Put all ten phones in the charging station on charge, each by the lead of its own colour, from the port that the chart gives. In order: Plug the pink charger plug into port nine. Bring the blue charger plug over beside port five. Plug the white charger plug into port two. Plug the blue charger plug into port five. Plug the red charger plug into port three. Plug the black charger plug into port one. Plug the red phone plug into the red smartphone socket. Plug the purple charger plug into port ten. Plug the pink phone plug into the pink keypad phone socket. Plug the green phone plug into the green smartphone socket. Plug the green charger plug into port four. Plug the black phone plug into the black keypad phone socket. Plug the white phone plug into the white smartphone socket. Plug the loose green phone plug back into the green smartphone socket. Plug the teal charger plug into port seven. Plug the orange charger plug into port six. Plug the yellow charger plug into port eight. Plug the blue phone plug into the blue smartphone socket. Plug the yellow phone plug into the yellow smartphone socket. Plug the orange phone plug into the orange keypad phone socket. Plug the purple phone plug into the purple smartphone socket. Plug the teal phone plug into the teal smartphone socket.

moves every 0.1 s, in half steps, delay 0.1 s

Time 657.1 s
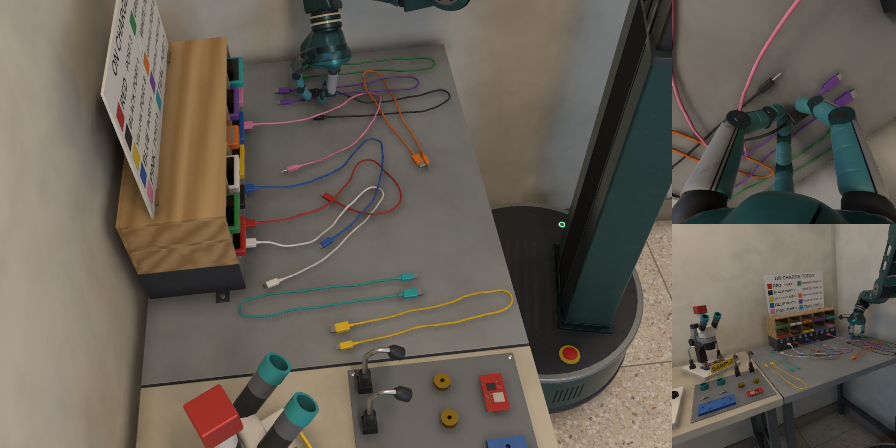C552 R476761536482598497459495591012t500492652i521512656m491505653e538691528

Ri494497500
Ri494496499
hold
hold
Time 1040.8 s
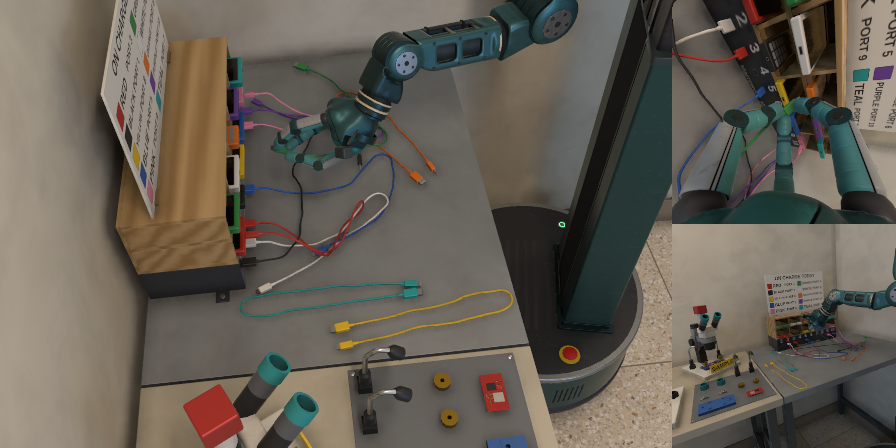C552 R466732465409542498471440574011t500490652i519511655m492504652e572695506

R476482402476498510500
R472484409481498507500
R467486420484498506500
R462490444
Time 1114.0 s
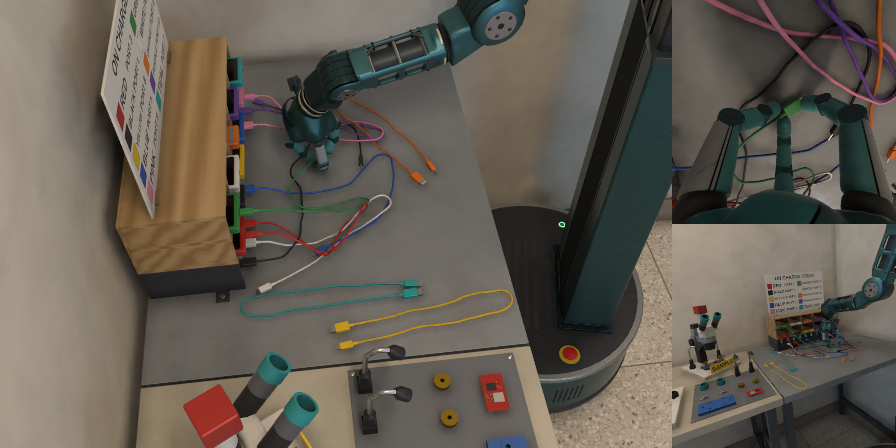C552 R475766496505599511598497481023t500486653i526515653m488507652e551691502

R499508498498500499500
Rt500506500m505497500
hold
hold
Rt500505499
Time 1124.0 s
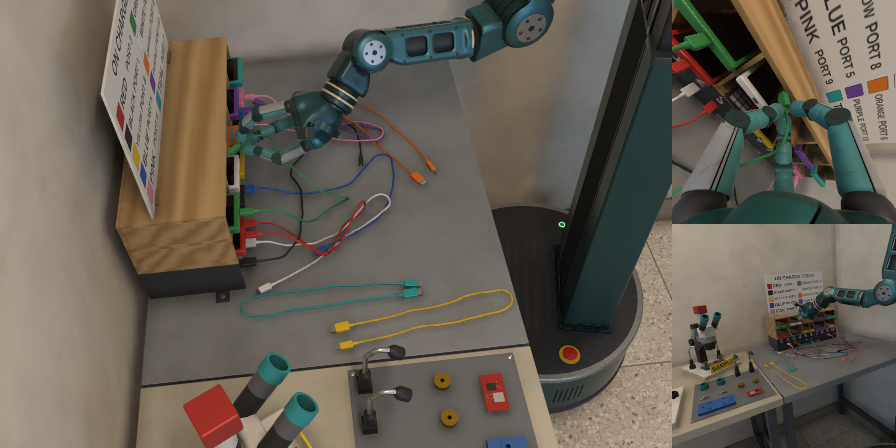C552 R451721463406534491475453584006t500491653i514508652m493504652e563694504

hold
hold
hold
Rt500502499
Rt500503499
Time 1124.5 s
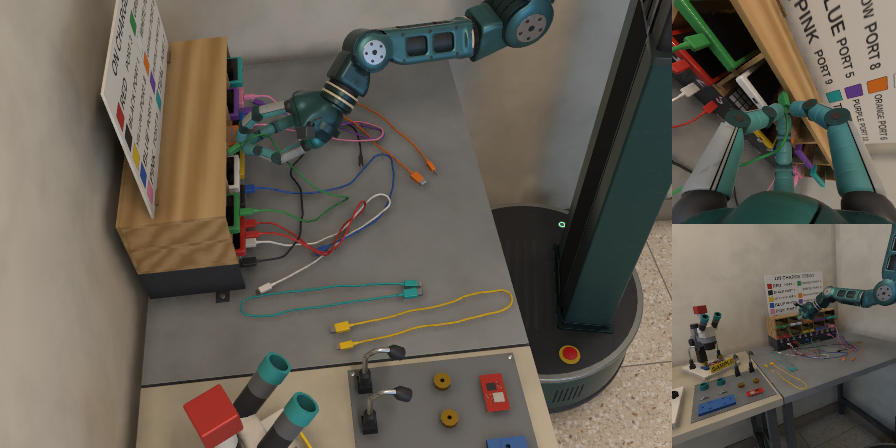C552 R451721463406534491475453584006t500491653i514508652m493504652e563694505

Rt500502499
Rt500501500
Rt500499500
Ri495497500
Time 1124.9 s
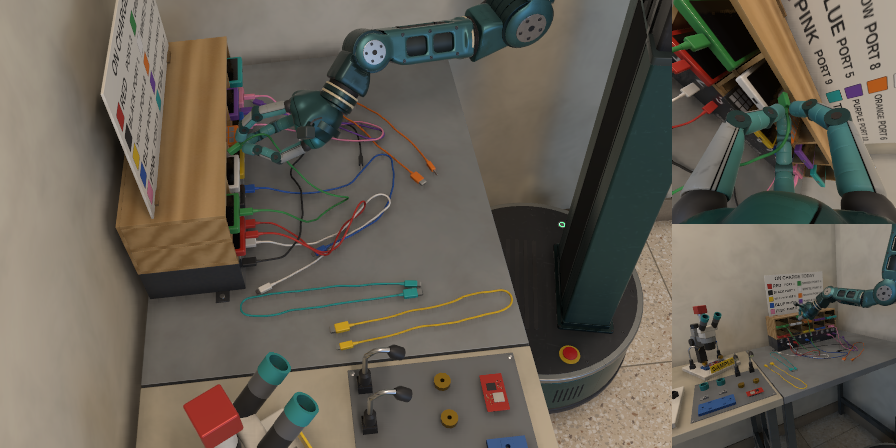C552 R451721463406534491475453584005t500492652i514508652m493504652e563694505

hold
Rt500501500i495497500
Ri495497500
hold
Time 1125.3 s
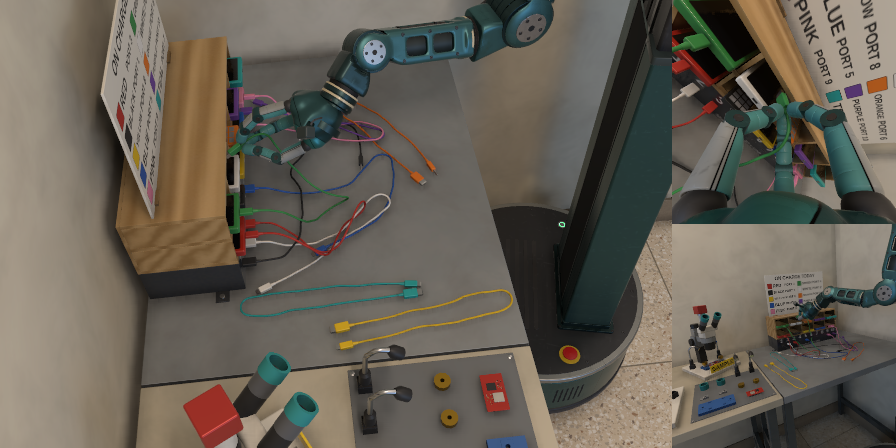C552 R451721463406534491475453584003t500491653i510506653m492504653e563694505

Ri495497500
Rt500502499i494497499
Rt500503498i493496497m502499499
Ri492496495m503498498
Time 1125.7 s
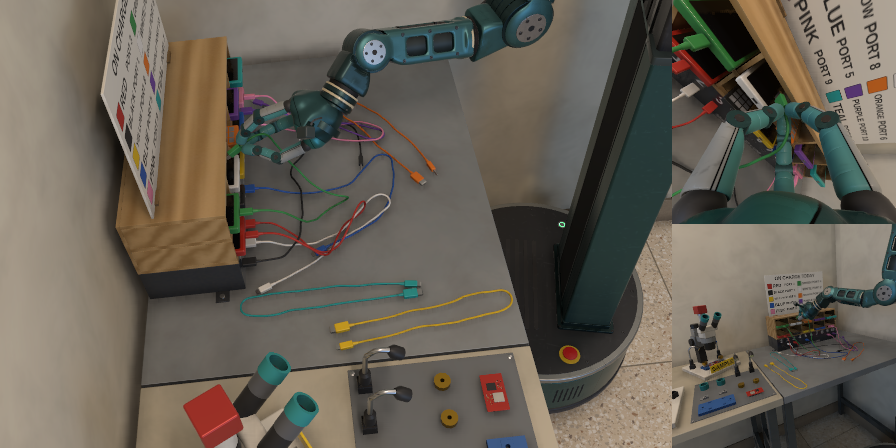C552 R451721463406534491475453584002t500491653i508505654m492505653e563694504

Rt500504498i494497496m505497498
Ri496497497m506497498
hold
hold
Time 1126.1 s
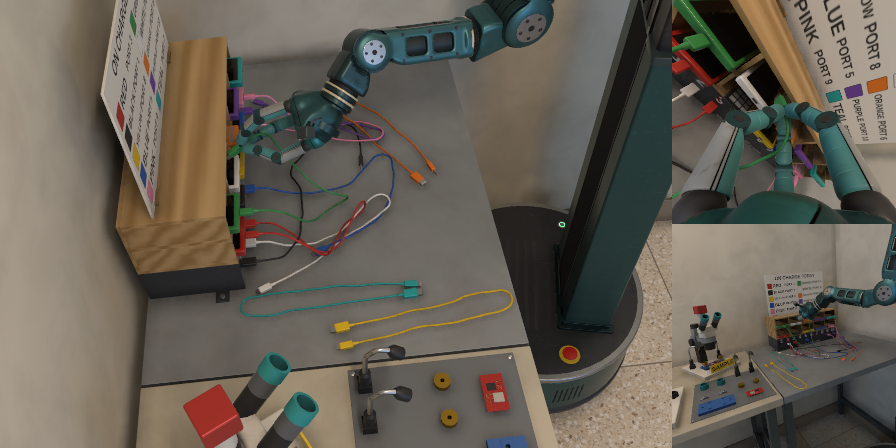C552 R451721463406534491475453584001t500492652i509505654m492504653e563694504

hold
R529510502
R553524505501498498500
R552550506500496494500
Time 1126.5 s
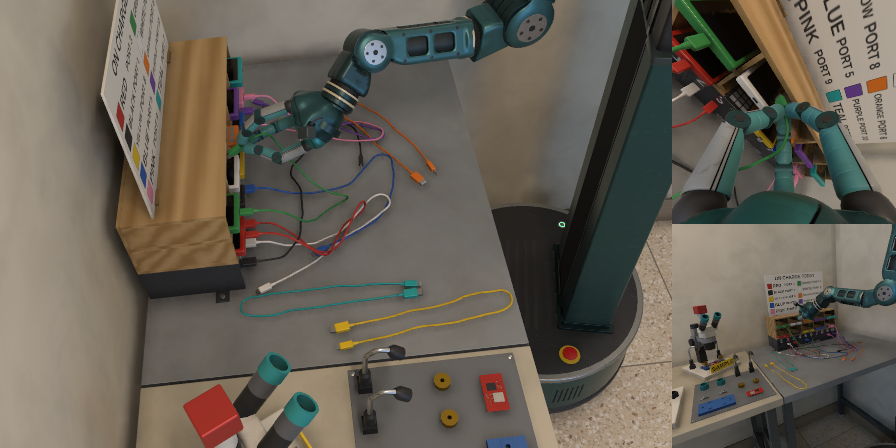C552 R457724463407535491474453584001t500492652i509505654m492504653e568695506

R531572507499498489500
R513588506499500487500
R497592503502500486500
R485592500502500484500
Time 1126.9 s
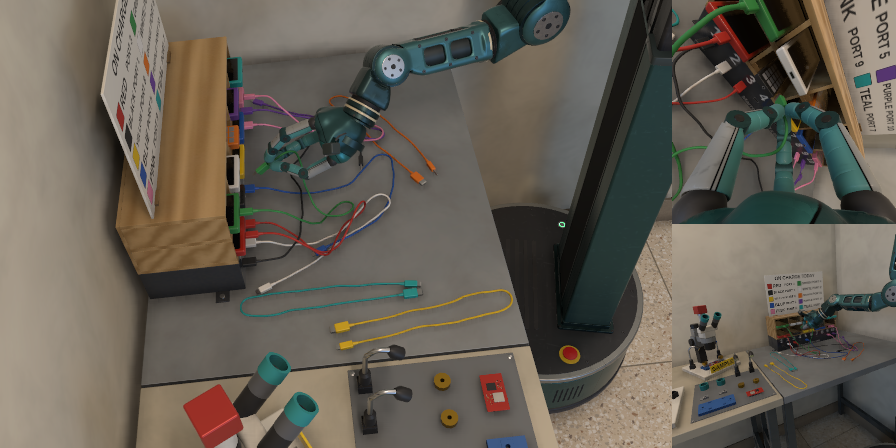C552 R461738464410541490470455584001t500492652i509505654m492504653e568695506

R480588498502502484500
R475576499502502486500
R473560499502502486500
R482534499
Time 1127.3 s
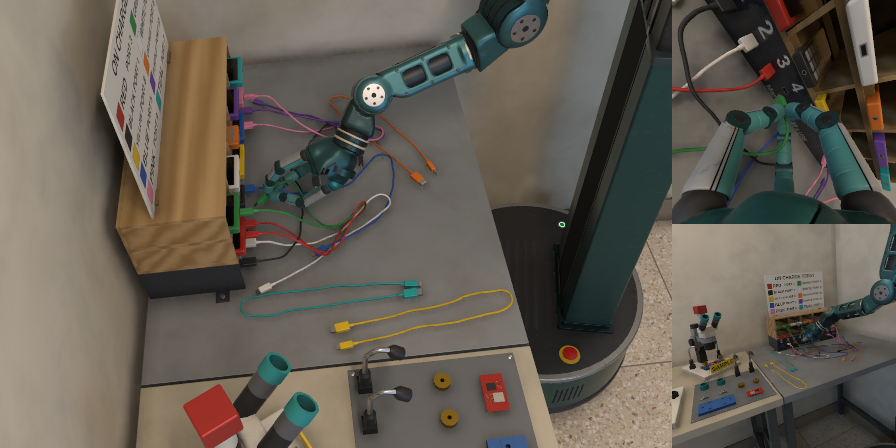C552 R457756464414551491466457584001t500492652i509505654m492504653e556692502

R492512500501500496500
hold
hold
R502500501
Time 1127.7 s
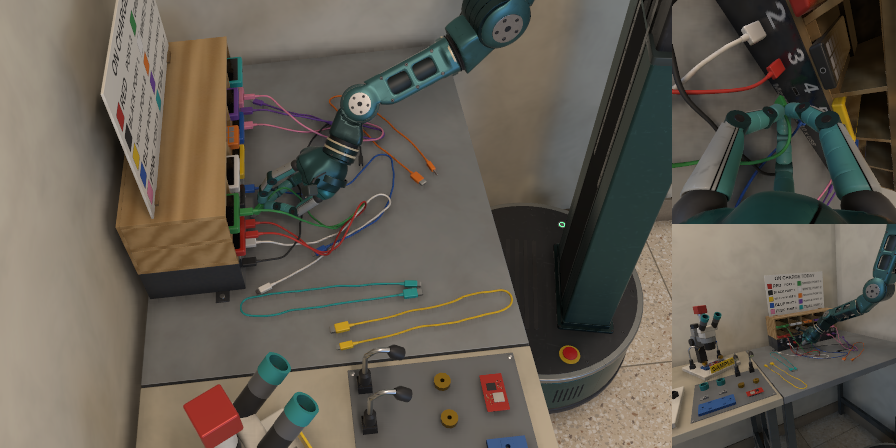C552 R455759464416553492465458584001t500492652i509505654m492504653e553692502

hold
R498504499
R494506498
R490510499
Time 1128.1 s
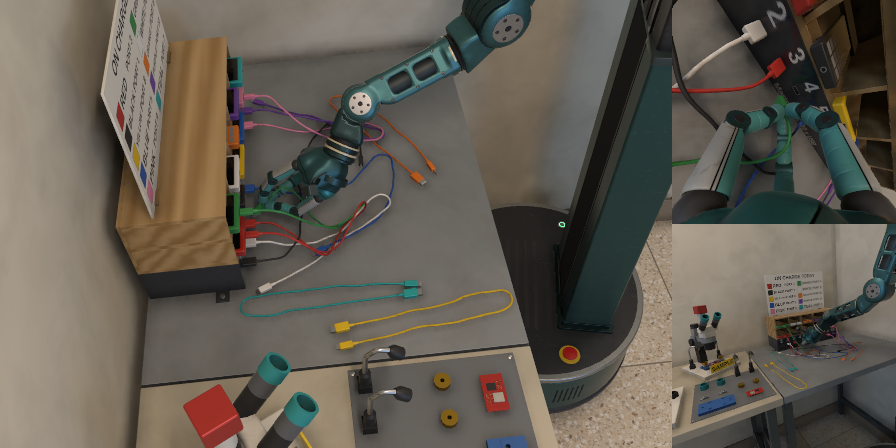C552 R455760464416553492465458584001t500492652i509505654m492504653e553691501

R490512499
R492508500
hold
hold
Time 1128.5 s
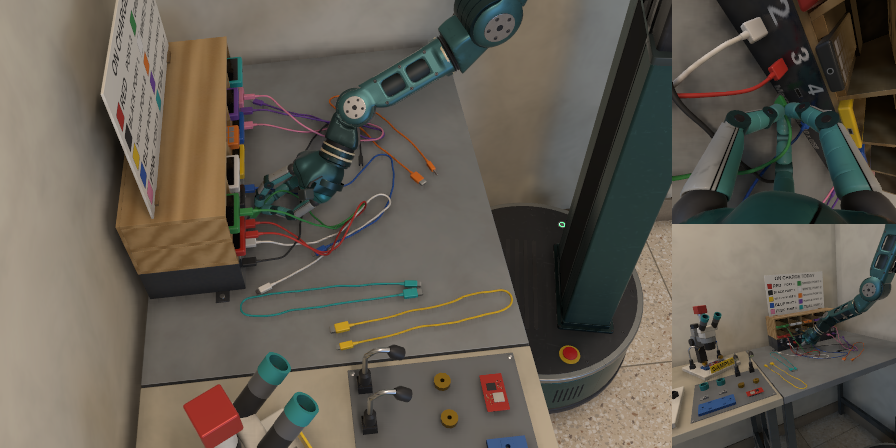C552 R453762464416553492465458584001t500492652i509505654m492504653e550690501

hold
hold
Rt500500501i502501500m501500499
Ri504502500m501499498
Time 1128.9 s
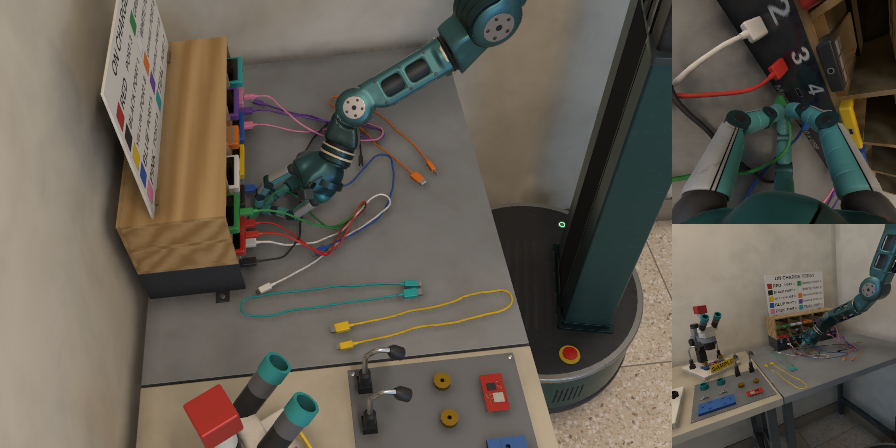C552 R453761464416553492465458584001t500492652i509505654m492504653e550690501

Ri505503500
Rt500500499i501501500
Rm501500500
Ri499499499
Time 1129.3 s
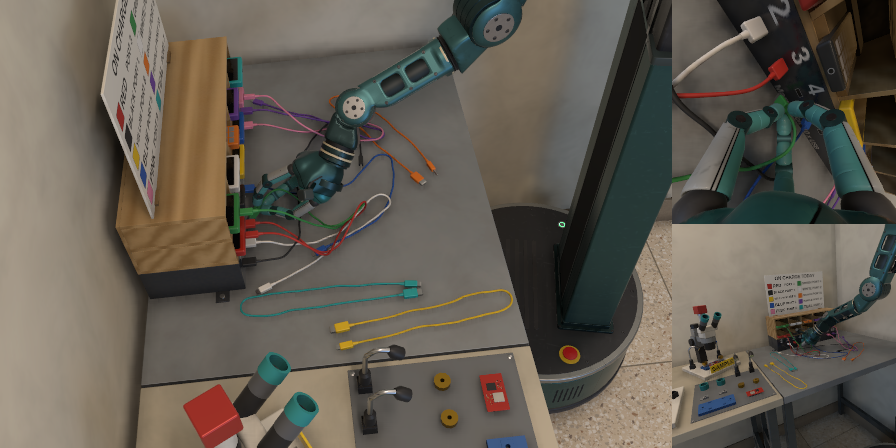C552 R453762464416553492465458584004t500491653i512507654m493504652e550690501

Rm500500501
Rt500501500i500500499
hold
hold
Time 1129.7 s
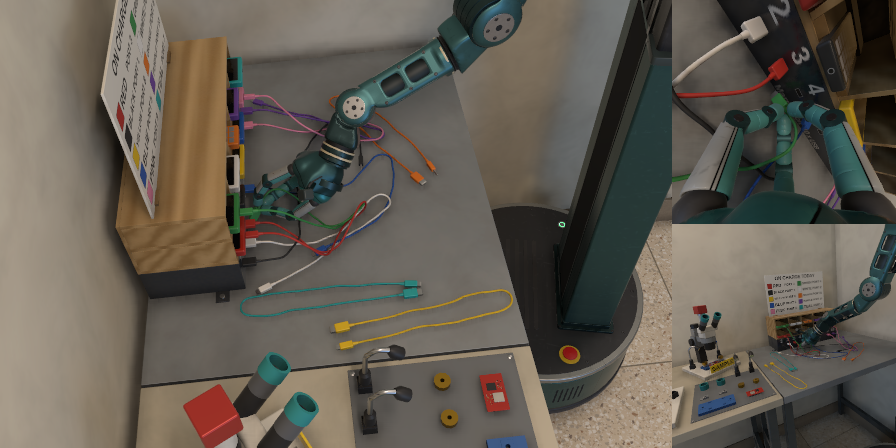C552 R453762464416553492465458584004t500491653i512507653m492504653e550690501

hold
Ri499499500
Ri495497500
hold
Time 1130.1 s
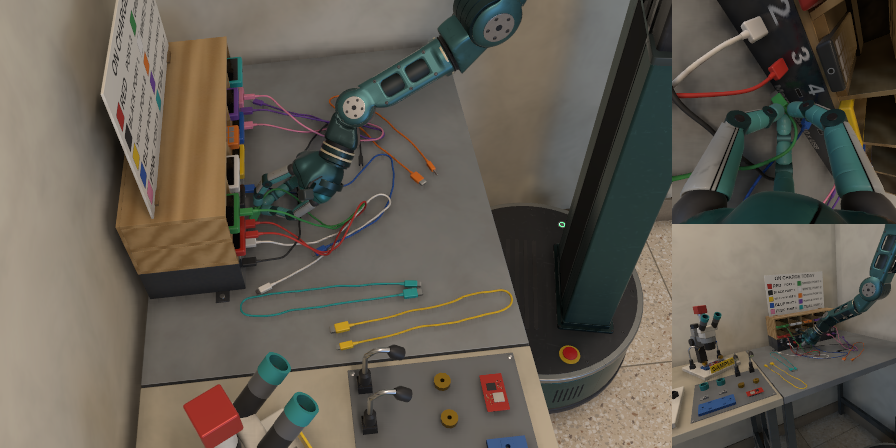C552 R453762464416553492465458584004t500491653i512507653m492505653e550690501

hold
hold
hold
hold
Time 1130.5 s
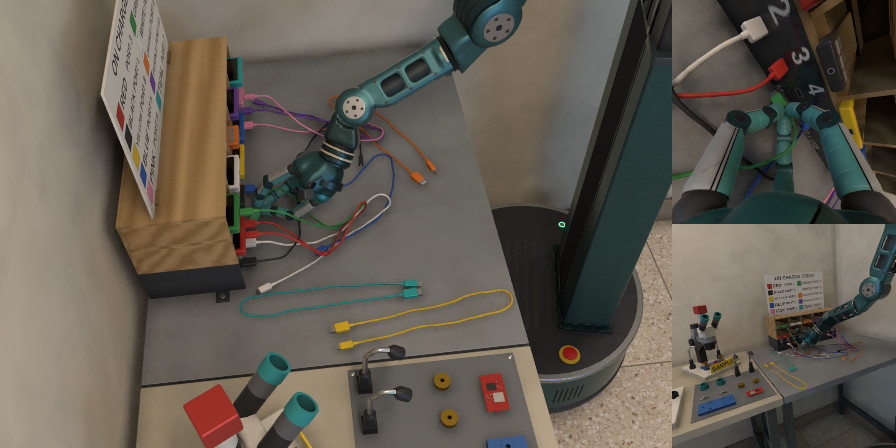C552 R453762464416553492465458584003t500491653i509505654m492505653e550690501

hold
hold
hold
R522484502499500504500
R546470507498500508500
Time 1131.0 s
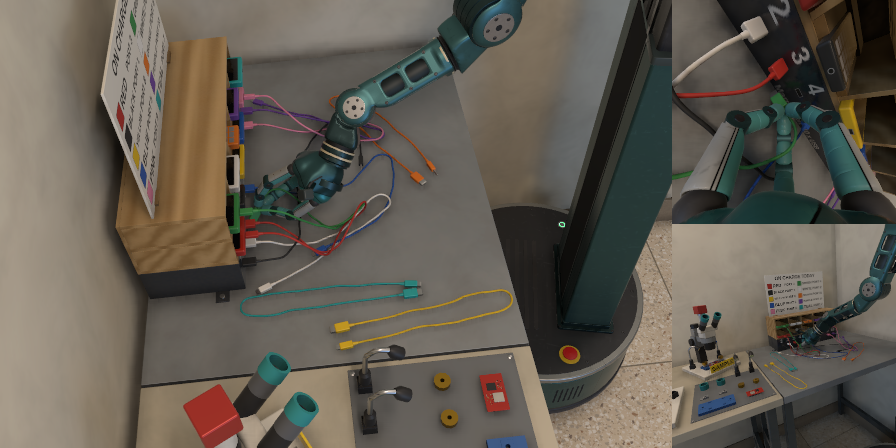C552 R454760464415552492466457584003t500491653i509505654m492505653e552691501

R570468516497498512500
R581470521496498513500
R588476527496498513500
R585478530497500512500
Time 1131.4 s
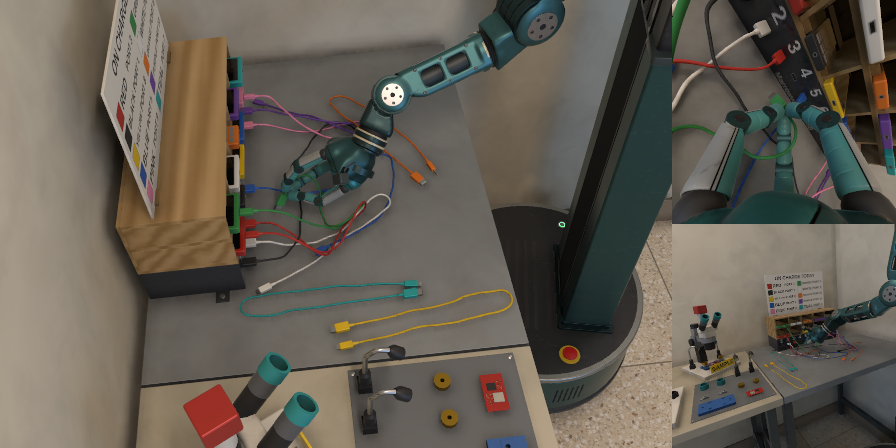C552 R473753469411544489468457584003t500491653i509505654m492505653e574696508

R579484545498504508500
R567490558501510504500
R548500572502518501500
R527510582502522499500
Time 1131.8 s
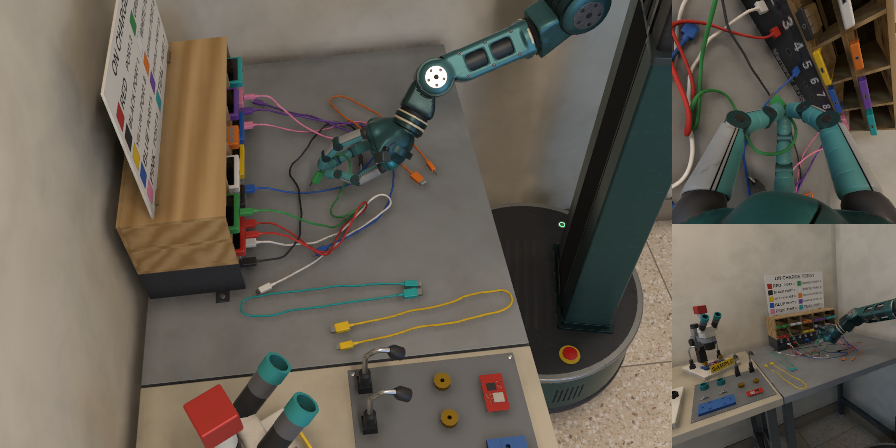C552 R484752480410543495475456586003t500491653i509505654m492505653e591695513

R502524582501524496500
R482536570502522494500
R469544545502516494500
R465542521502508494500
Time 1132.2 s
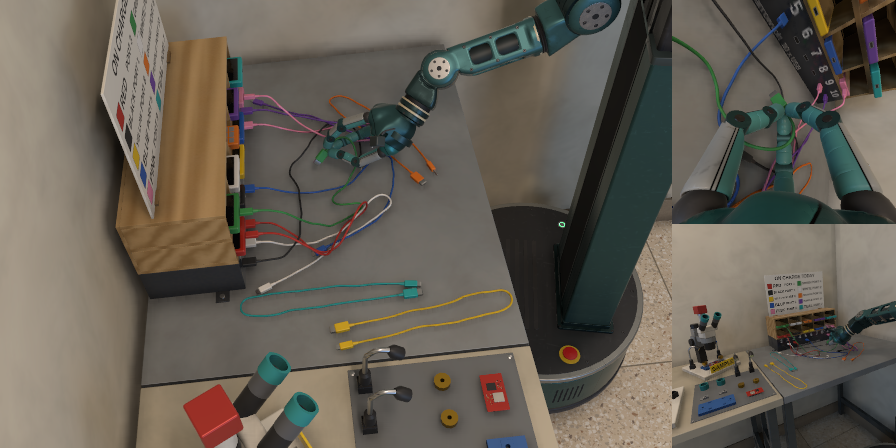C552 R482758494411546509486456589003t500491653i509505654m492505653e590695511

R477526506
R491508502
hold
hold
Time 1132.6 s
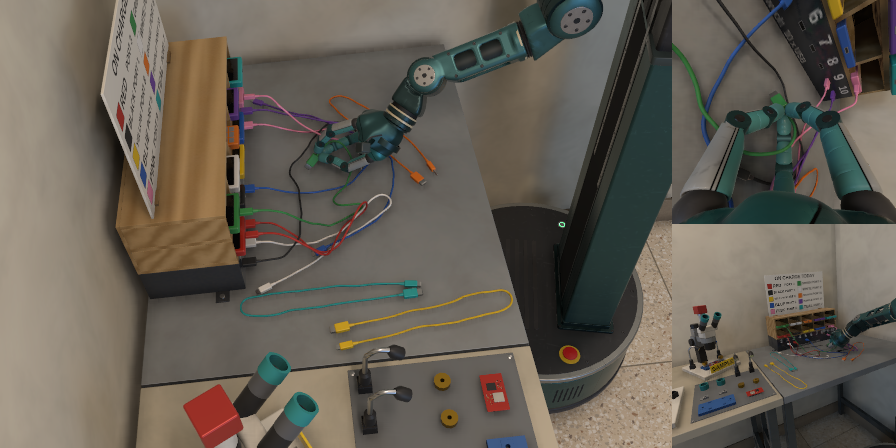C552 R479762495412547510486456589003t500491653i509505654m492505653e585695510

hold
hold
Ri505503500
hold
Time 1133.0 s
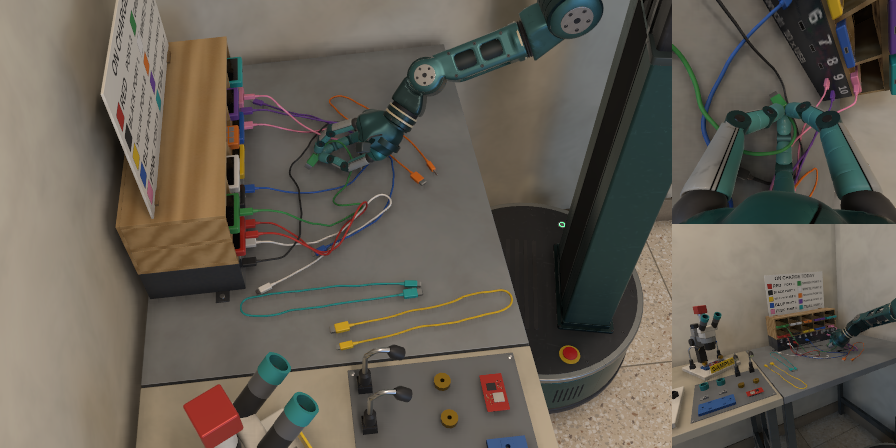C552 R479762495412547510486456589003t500491653i510506654m492505653e585695510

hold
Ri502501499
hold
Ri500500499
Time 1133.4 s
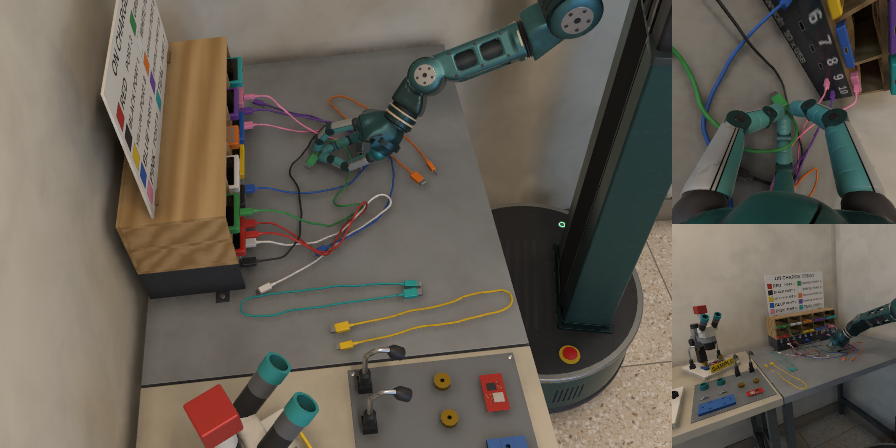C552 R479762495412547510486456589006t500491653i514508653m492505653e585695510

hold
hold
hold
R505506495
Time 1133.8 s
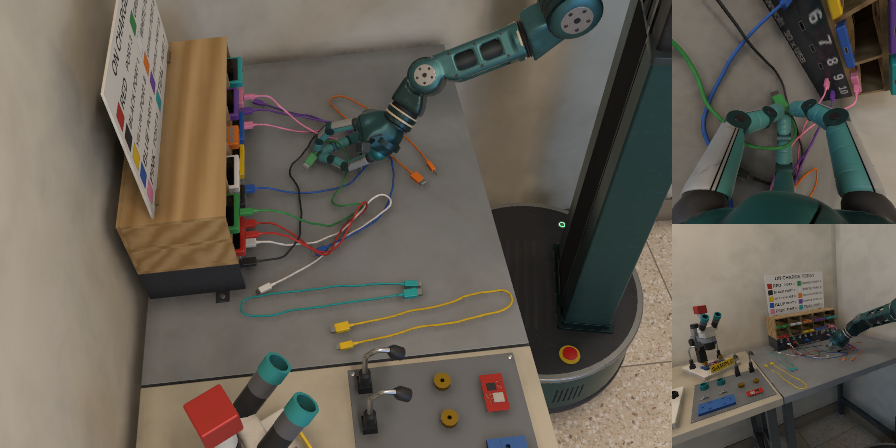C552 R479762495412547510486456589006t500491653i514508653m492505653e585695510

R509512490
R512514489
R511512491
hold
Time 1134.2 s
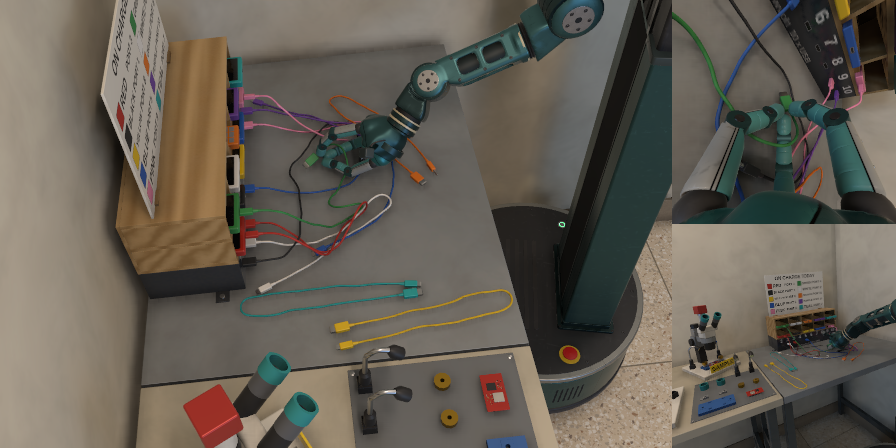C552 R481764493412547510486456589006t500491653i514508653m492505653e586695511

R502502499
hold
hold
hold
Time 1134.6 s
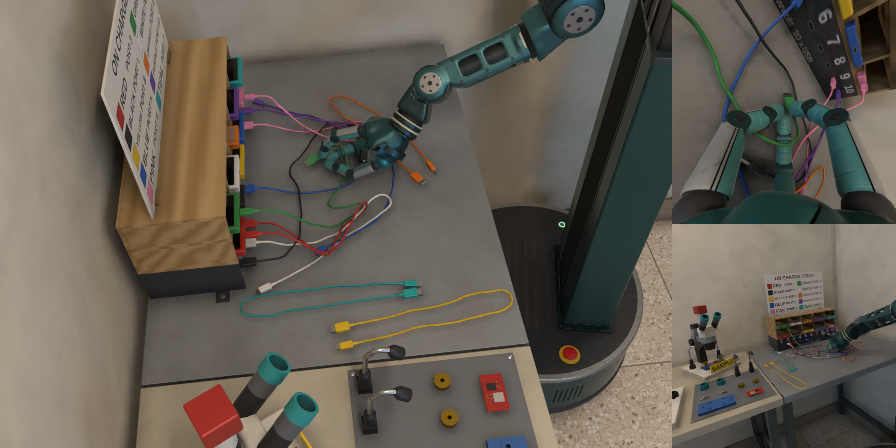C552 R481764493412547510486456589006t500491653i514508653m492505653e586695511

hold
hold
hold
hold
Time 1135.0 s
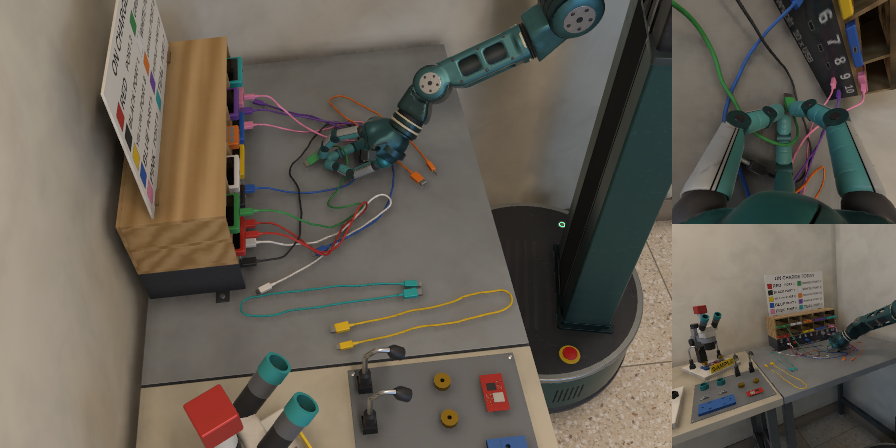C552 R481764493412547510486456589006t500491653i514508653m492505653e586695511

Rt500494499i505503499m495503500
hold
Rt500493500
Rt500495501i506504501m496503500
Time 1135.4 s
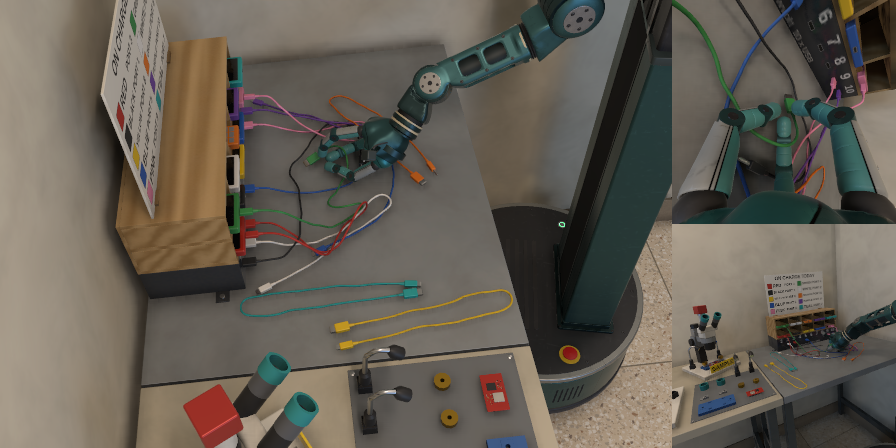C552 R481764493412547510486456589018t500484652i518511652m487507653e586695511

Ri507504501
Ri507504500
hold
hold
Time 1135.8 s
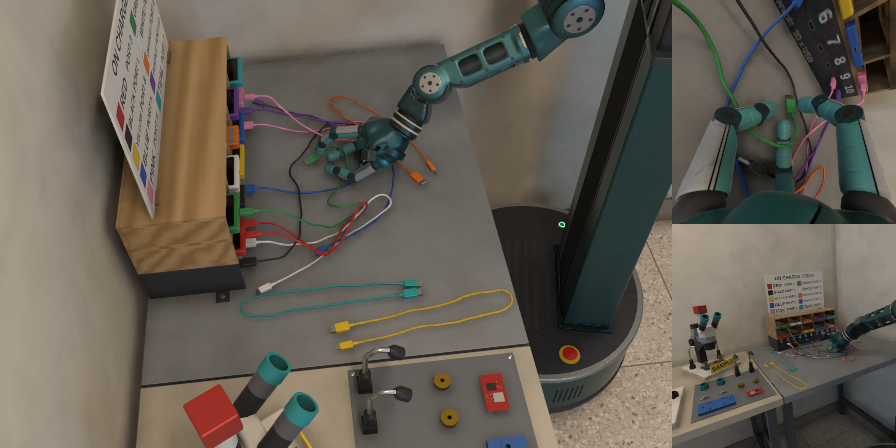C552 R481764493412547510486456589026t500482653i526515652m485509653e586695511

Ri502501501
hold
hold
R518498497
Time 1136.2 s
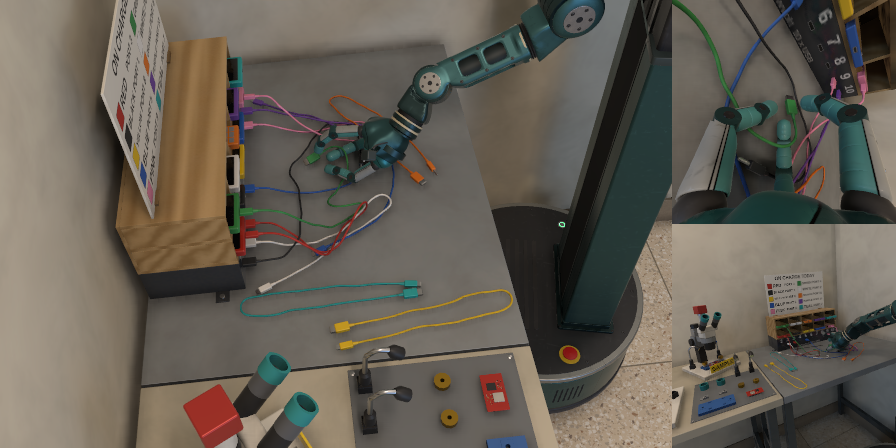C552 R482764493412547510486456589028t500482653i527516653m485509653e586695511

R535496495
R543496494
R543494495
R543494495
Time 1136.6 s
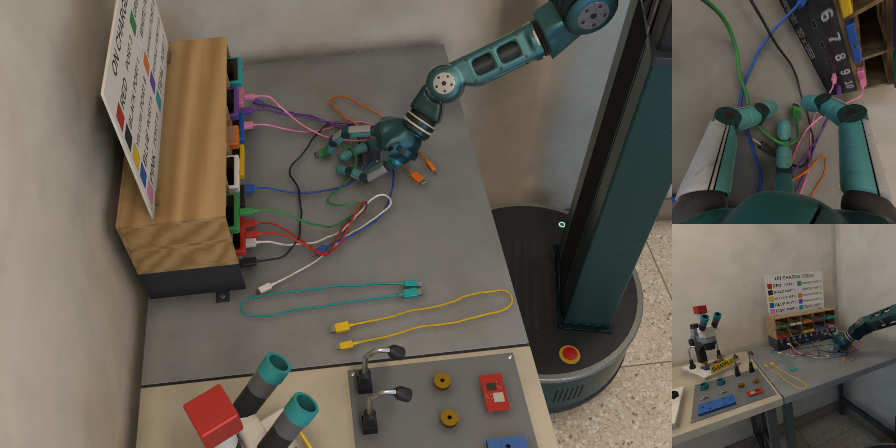C552 R490764492412547510486456589028t500482653i527516653m485509653e593694513

R538496496
R524498496
hold
Rm500500499
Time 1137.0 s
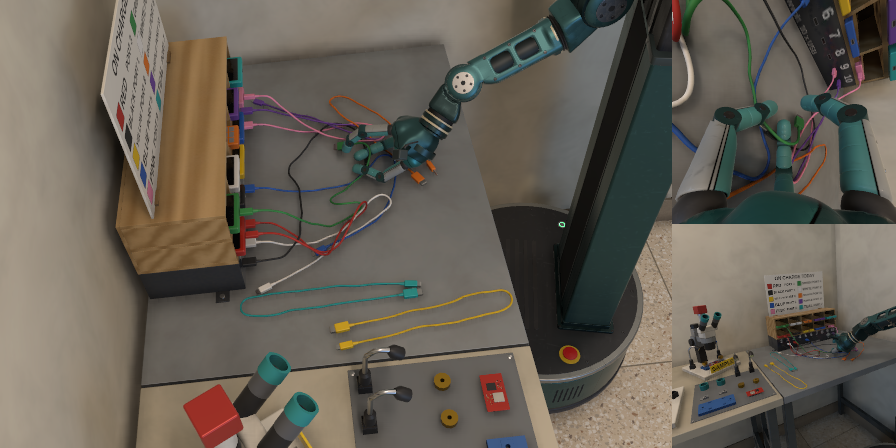C552 R495763491412547510486456589028t500482653i527516653m485509653e598693514

R500500500
Rm499500499
hold
hold
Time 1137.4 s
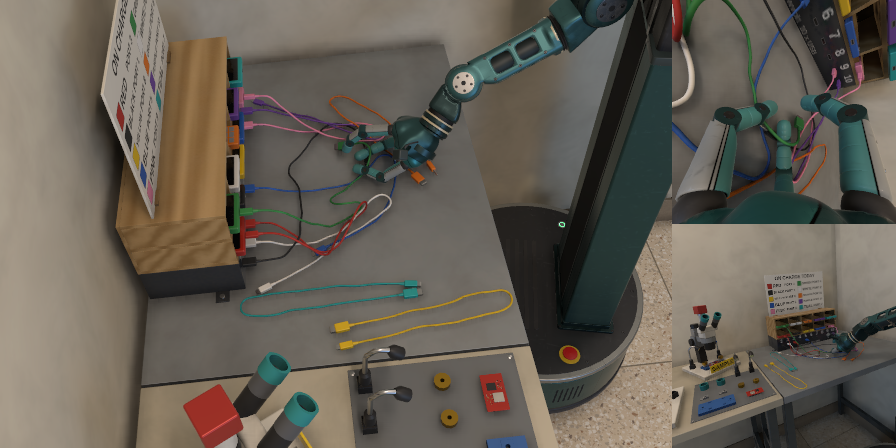C552 R495763491412547510486456589028t500482653i527516653m485509652e598693514

Rm500500501
hold
hold
hold
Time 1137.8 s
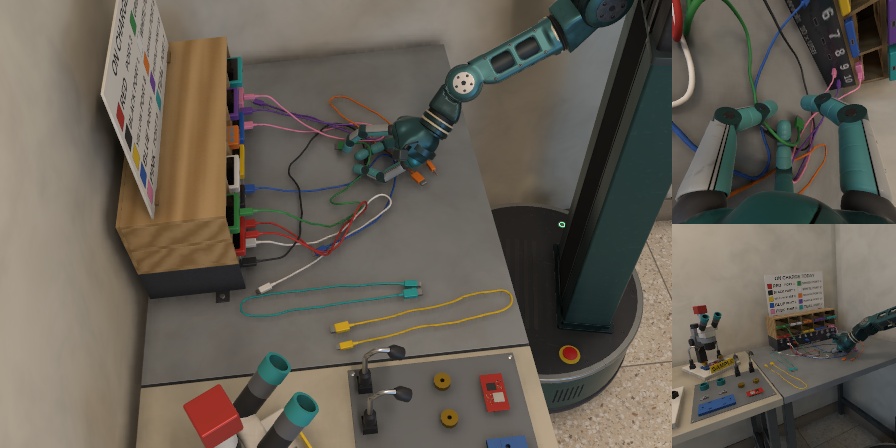C552 R495763491412547510486456589028t500482653i527516653m484509653e598693514

R487498496498500485500
R475496493496498470500
R468498495496500463500
R468500497496500462500
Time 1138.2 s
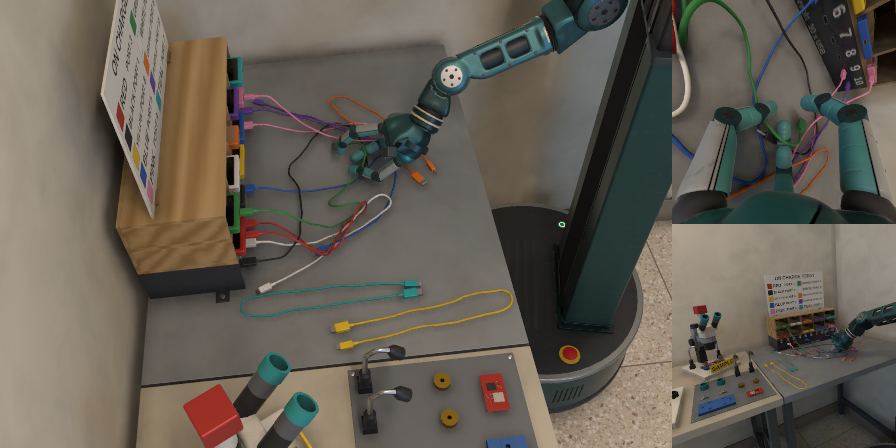C552 R491763490421561508479461590028t500482653i527516653m485509653e592695512

R468498497496500462500
R468496495496500462500
R471496494496500462500
R468498495496500462500
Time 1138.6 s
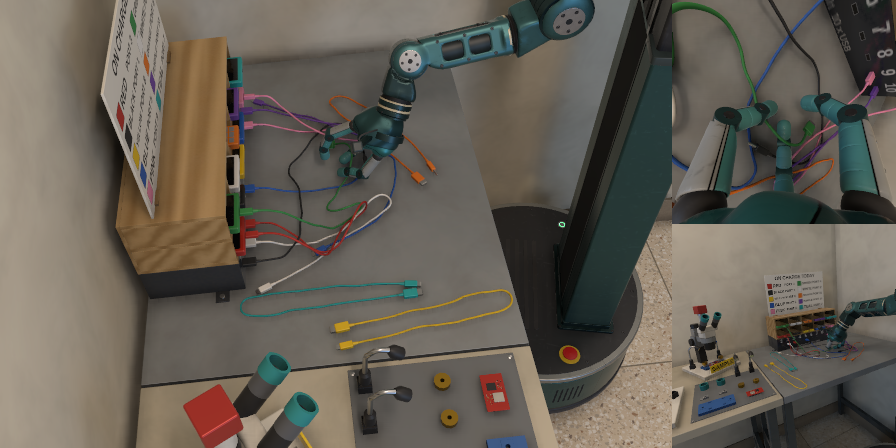C552 R485763489441581506469471590028t500482653i527516653m485509653e577696510

R468498495496500462500
R471498494496500463500
R482498497496500476500
hold
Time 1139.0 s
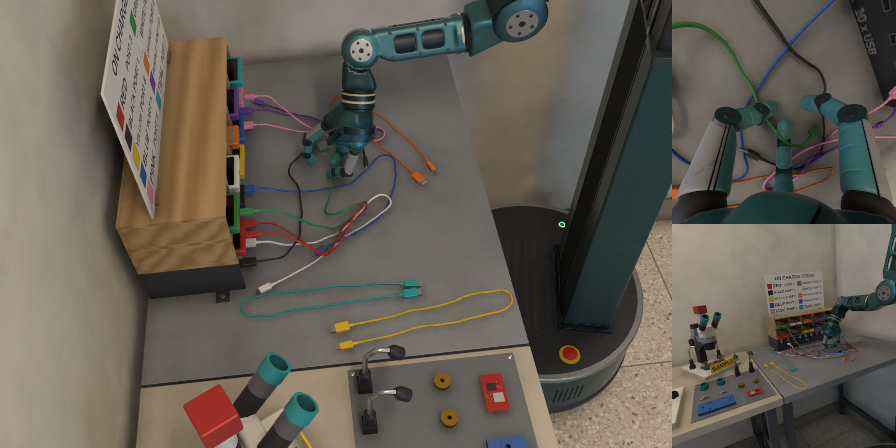C552 R480763488463593504463482591028t500482653i527516653m485509653e560694508

hold
hold
hold
hold
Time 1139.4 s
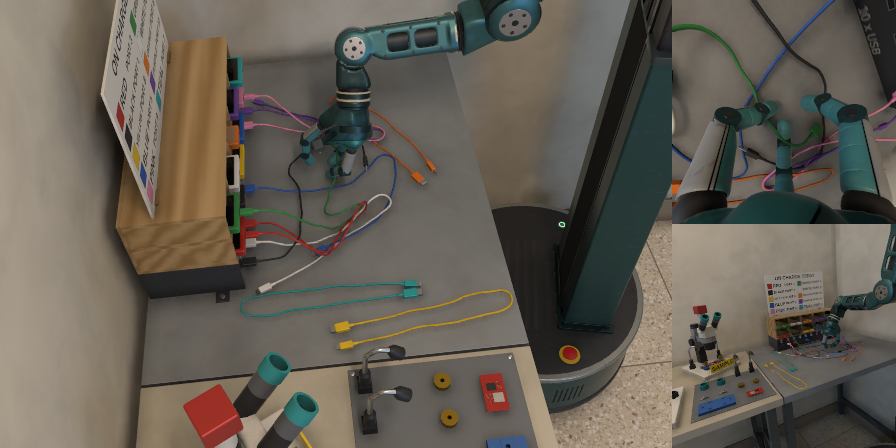C552 R480763488463593504463482591028t500482653i527516653m485509653e560694508

hold
Rm495503499
hold
hold
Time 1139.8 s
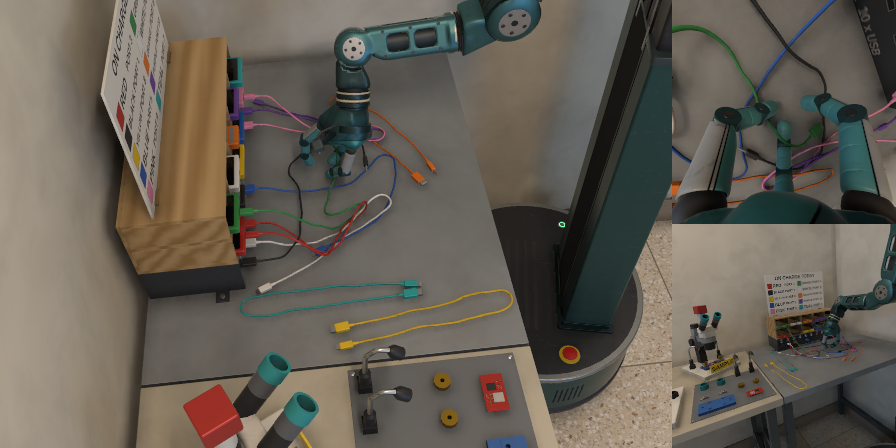C552 R480763488463593504463482591030t500482653i527516653m482511652e560694508

Rm494503500
Rm493504501
Rm493504501
Rm493504501
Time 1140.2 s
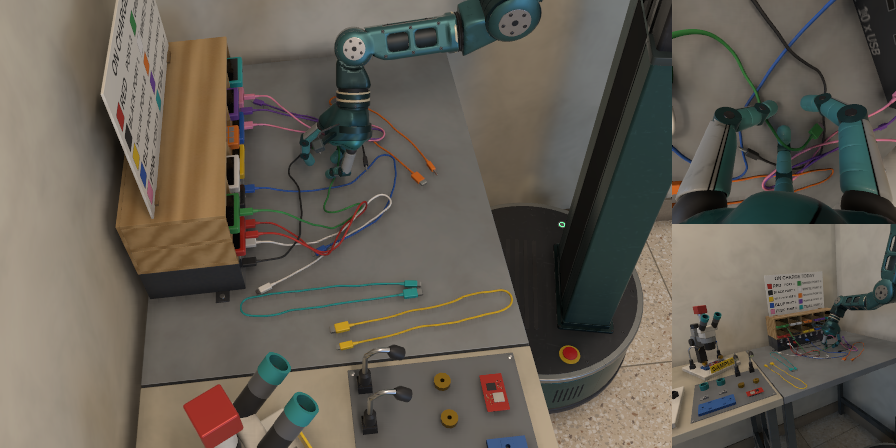C552 R480763488463593504463482591036t500482653i527516653m475515652e560694508

Rm493504500
Rm493504500
Rm493504500
Rm495503500
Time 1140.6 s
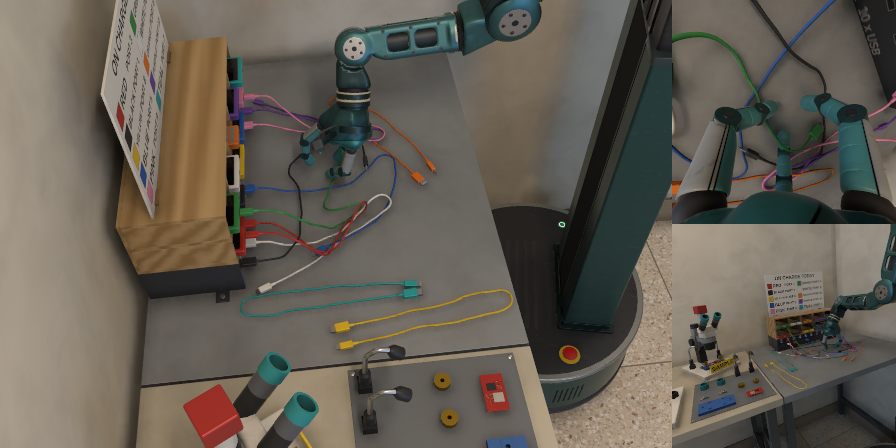C552 R480763488463593504463482591042t500482653i527516653m466519653e560694508

hold
hold
hold
R494500486504502487500
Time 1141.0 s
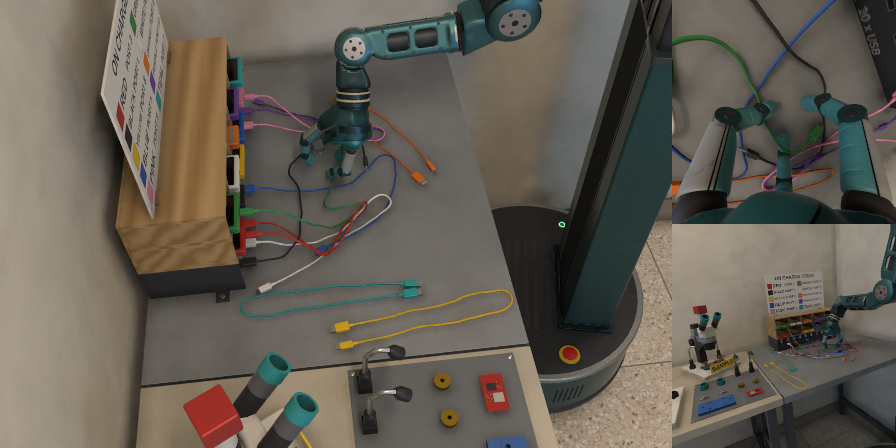C552 R480763488463593504463482591044t500482653i527516653m464521653e560694508

R489500474505502474500
R486500469507502469500
R486502469507502467500
R486500469507502467500
